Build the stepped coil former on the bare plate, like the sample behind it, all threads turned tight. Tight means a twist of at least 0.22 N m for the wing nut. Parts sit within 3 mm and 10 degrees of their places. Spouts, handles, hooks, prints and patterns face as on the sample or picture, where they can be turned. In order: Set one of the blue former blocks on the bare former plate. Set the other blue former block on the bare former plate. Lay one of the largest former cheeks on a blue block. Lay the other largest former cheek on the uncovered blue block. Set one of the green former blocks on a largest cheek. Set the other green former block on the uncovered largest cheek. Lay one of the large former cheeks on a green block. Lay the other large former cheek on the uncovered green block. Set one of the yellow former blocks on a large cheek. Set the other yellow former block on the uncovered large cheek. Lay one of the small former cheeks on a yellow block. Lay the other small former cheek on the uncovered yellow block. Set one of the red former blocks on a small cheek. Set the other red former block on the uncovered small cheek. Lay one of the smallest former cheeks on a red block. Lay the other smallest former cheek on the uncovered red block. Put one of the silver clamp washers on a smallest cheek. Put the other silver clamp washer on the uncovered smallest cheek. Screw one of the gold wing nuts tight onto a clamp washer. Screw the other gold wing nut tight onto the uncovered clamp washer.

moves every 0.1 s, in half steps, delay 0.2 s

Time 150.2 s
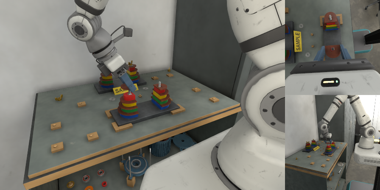C528 R491561382544587522545500411049e515441333

R503530500
R502524499
R502514499
R500508500
hold
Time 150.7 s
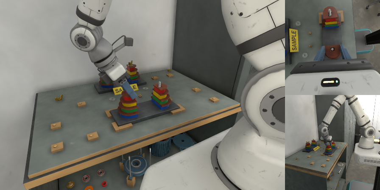C528 R492567382544587522545500411049e512444336

hold
R500504500500500500513
hold
hold
hold
hold
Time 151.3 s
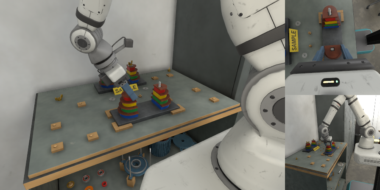C528 R492568382544587523545500411062e511444336

hold
R498494501
R498486501
R494468508498496504500
R484446521495490510500
R468450543489480518500
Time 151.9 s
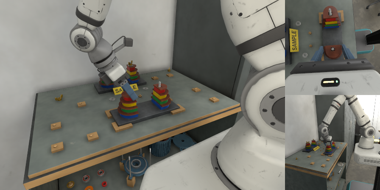C528 R491566382544587522545500411062e514443335

R448478568481468527500
R437516583476462531500
R437546586474462531500
R442564576475464526500
R449574567477468522500
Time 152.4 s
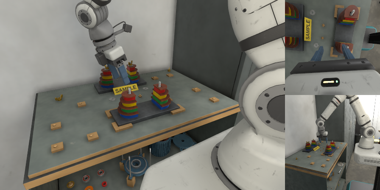C528 R480561398520597517566499425062e517444343

R459574554482474518500
R470570539485480513500
R480558523489488509500
R491544511495494504500
R497526505500498503500
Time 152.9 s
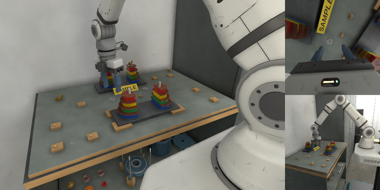C528 R469579413502600501582499443062e510458360

R500514500
hold
hold
R499500498
hold
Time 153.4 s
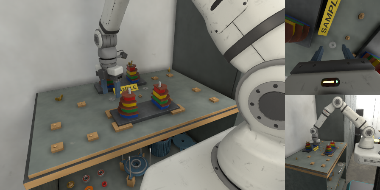C528 R468584414500600500583500444062e509460362

hold
hold
R501504502499500498482
R501512502
R500522500
R500528500
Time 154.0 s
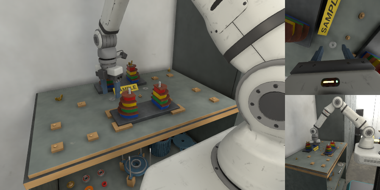C528 R468584414500600500583500444062e508461363

R502522499
R500512500
hold
R500504500500498500500
hold
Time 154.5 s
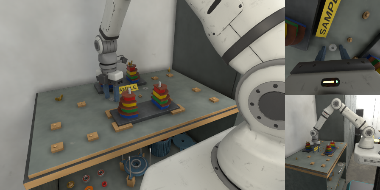C528 R468589414500600500583500444044e507464364

hold
R500504500499500498473
hold
hold
hold
hold
